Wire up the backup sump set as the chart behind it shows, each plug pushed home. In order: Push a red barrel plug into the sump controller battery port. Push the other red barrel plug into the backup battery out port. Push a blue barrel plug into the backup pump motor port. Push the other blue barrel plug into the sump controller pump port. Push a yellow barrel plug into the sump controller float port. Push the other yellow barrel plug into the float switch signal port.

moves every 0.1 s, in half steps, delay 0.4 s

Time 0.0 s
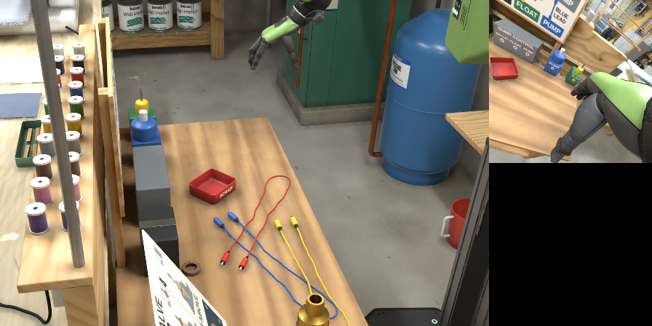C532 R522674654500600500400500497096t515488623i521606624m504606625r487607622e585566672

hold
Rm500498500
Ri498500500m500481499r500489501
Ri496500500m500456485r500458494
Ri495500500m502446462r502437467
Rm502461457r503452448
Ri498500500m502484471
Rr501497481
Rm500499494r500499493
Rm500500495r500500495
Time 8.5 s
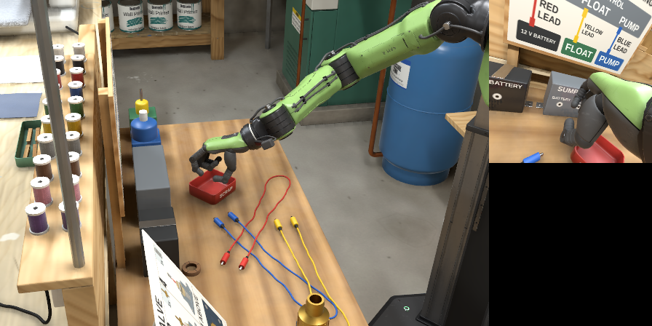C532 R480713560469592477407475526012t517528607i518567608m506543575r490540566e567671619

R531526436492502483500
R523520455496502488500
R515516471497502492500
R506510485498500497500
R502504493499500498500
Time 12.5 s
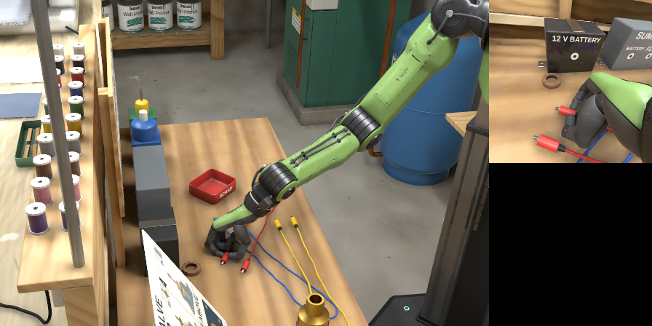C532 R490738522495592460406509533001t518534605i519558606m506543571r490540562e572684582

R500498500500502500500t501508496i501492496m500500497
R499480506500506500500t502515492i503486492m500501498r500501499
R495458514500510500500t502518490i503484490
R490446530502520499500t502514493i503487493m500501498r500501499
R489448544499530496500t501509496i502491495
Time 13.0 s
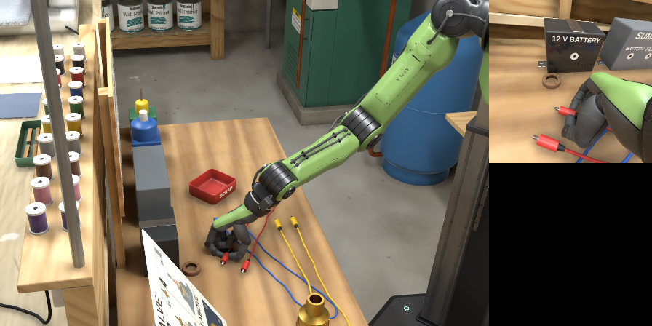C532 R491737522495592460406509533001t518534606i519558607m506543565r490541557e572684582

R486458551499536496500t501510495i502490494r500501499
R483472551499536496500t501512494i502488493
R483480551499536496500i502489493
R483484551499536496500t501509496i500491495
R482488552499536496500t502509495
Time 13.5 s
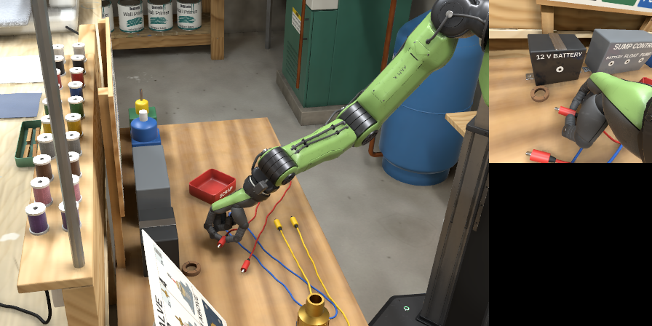C532 R488726529490592461413511549001t518535606i518557607m506545563r490543556e569682588

R482492552498536497500
R481494550499536498500
R481496550499536498500
R479498549499536498500
R479504549499536498500
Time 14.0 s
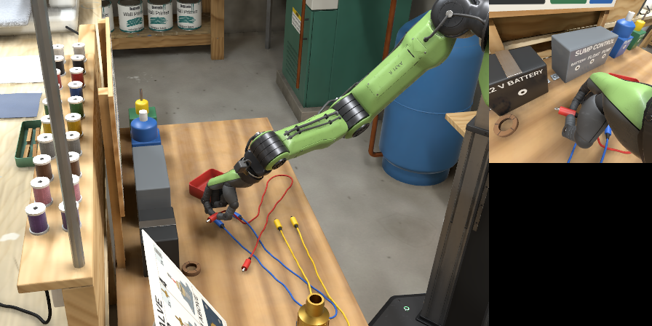C532 R483722543481592465435515575001t518535606i518557607m506545563r490543556e564678590

R477506548497538500500
R473510546496536501500
R470512540496530501500
R472516532496522501500
R476514518496514501500t501510495i502490494
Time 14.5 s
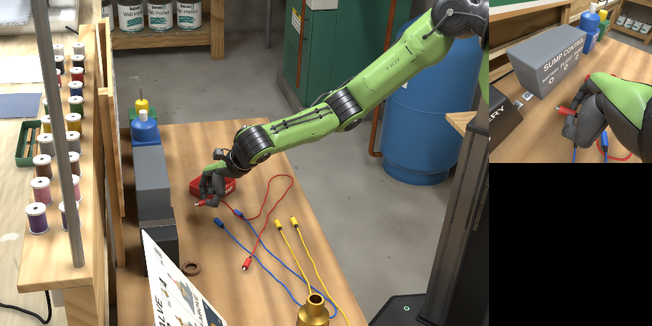C532 R477722555472592471463517591001t518535606i518557607m506545563r490543556e560674590

R483512508t501509496i502491495
R494506502498502501500
hold
R500500500
R500500500
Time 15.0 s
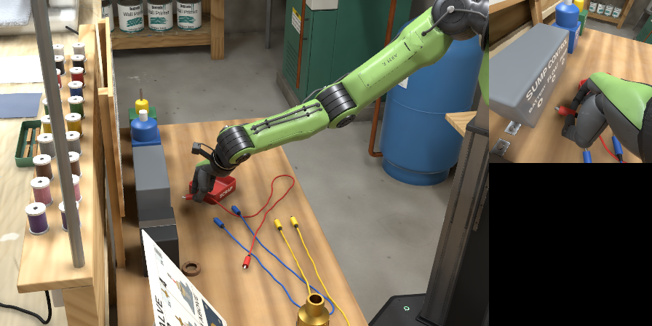C532 R469726563465590474484521596001t518535606i518557607m506545563r490543556e555670586

R497500500
R488500497499500496500
R478498494498498494500
R477498493496498495500
R481498495
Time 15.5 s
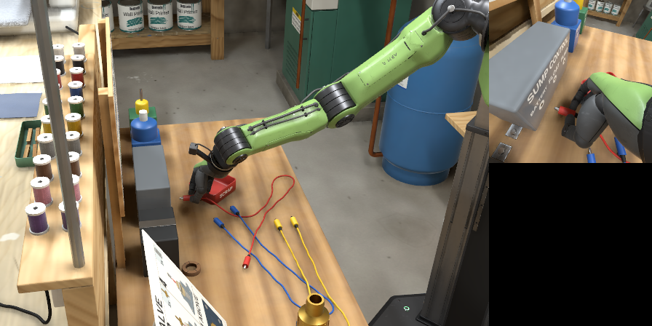C532 R468727563465590474484522596001t518535606i519557607m506545563r490543556e555670585

R486498498497500500500
R489498499497500500500
R489500499497500500500
R488498497
R490498497498500501500t502511495i502489493
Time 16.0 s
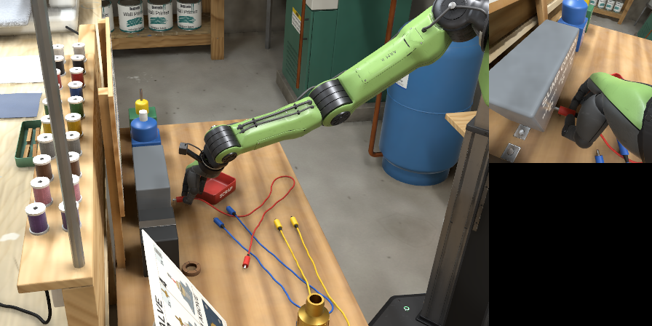C532 R464727562468590471484525596001t518535606i519557607m506545563r490543556e551665579

Rt502513493i502487491
R496498498t503515492i502485490
Rt503517490i502483487
Rt504519489i502481486
Rt505520488i504480485
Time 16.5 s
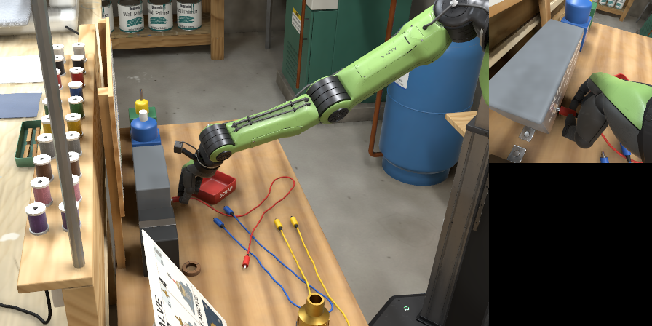C532 R462727562468590470484526595001t517535606i520558608m506545563r490543556e549662577

Ri504481486
hold
hold
R496498498
R493496498498500501500
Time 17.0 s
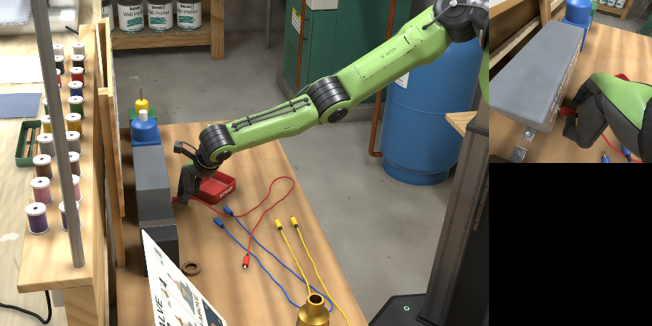C532 R462726562468590470484526595001t517535606i519557607m506545563r490543556e549663578

R492496496
R490496497497500500500
R488496497
R488496497
R486496495498500501500
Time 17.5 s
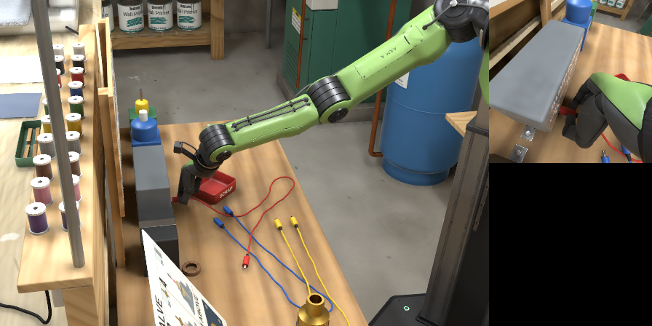C532 R461726562468590469484527595001t517535605i519557607m506545563r490543556e549662577

R485496497497500502500
R484494495
R486494495497500500500
hold
R486494495
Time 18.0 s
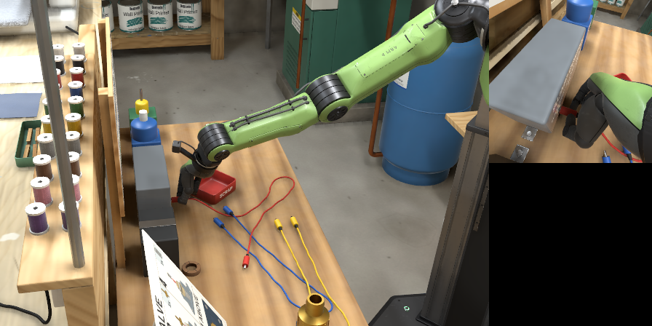C532 R461727561469589468485528595001t517535605i518558607m506545563r490543556e548660576

R486494495498498501500
Rt504520488
hold
hold
hold
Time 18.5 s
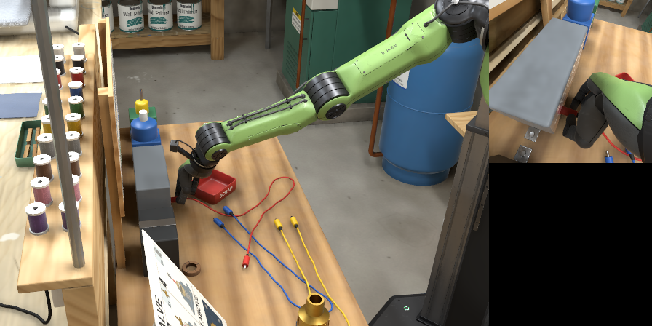C532 R460727561469589467485530594001t516535605i518558607m506545563r490543556e547658574

hold
hold
R496498498500500500500t502510495i502489494
R503500500502502499500t500499500i500499500
R504500502503500498500t500498500i500501500
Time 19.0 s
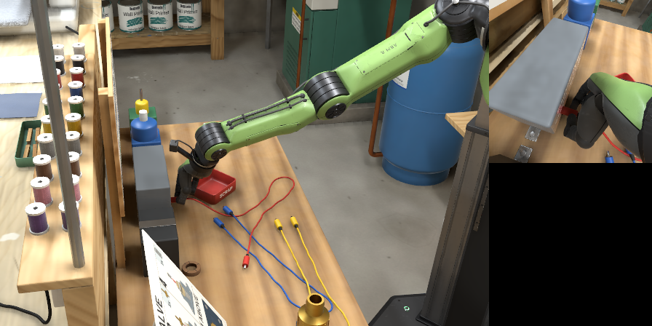C532 R460727561469589467485530594000t516536605i518558607m506545563r490543556e547658574

Rt500497501i500503500
Rt500496500i500503500
Rt500494501i499506500m500499503r500499502
Rt501496500m500499506r500498506
Rt501498501m500500506r500497507
Rm500500506r500498506
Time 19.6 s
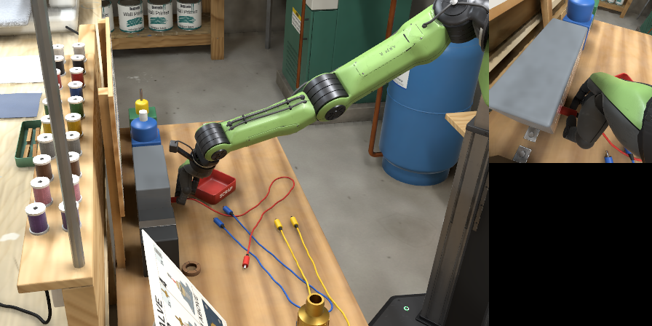C532 R460727561470590468485528595005t516533605i518561608m506545563r490543556e547660575

Rt501499500m500500506r500500504
Rr500500503
Rt501500500
hold
hold
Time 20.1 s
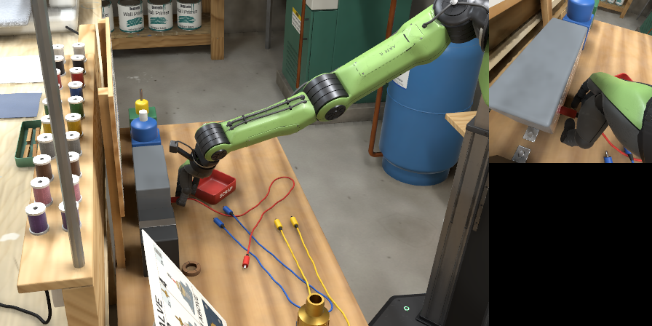C532 R460727561470590468485528595012t516528606i517566608m506544571r490540564e547659575

R507488502504500499500
R515476503507500500500
R524468499510496503500
R531468494511488504500
R537474486510480507500
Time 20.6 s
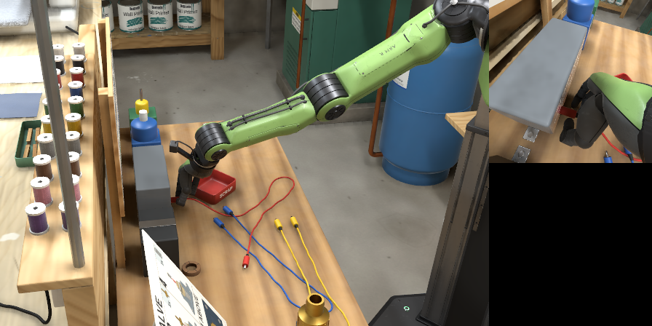C532 R461725562470591470486527595012t518528606i517566608m506544574r490540566e548660576

R543478480509472511500
R543484474507468512500
R541490471504466512500
R540494467503464510500
R540498467503462510500
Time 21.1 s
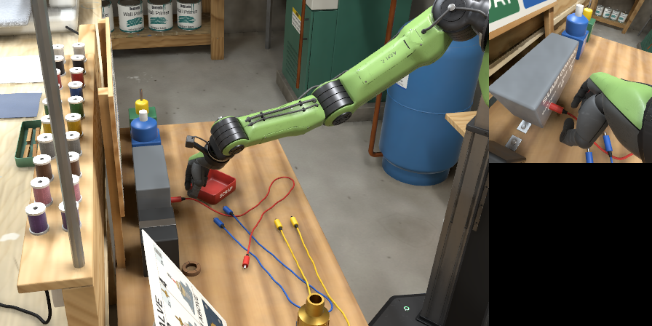C532 R469718560468591474471517594012t518528606i517566608m506544574r490540566e555670588

R539502465502462509500
R537504466502464509500
R536506465502464509500
R538508464502462509500
R538510464502462509500
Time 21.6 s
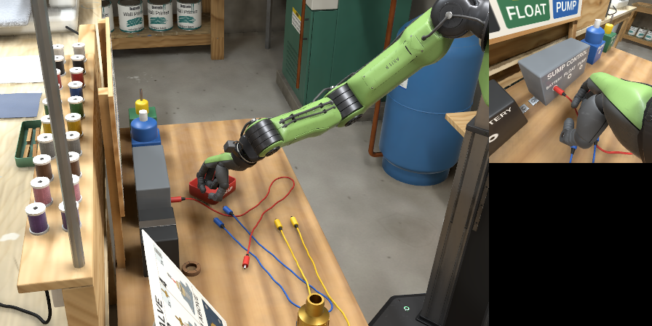C532 R480717552469589466441510580012t518528606i517566608m506544574r490540566e564677600

R538510464500464507500
R538512464500464507500
R538516464502462509500
R536518462502462509500
R536522462500464510500
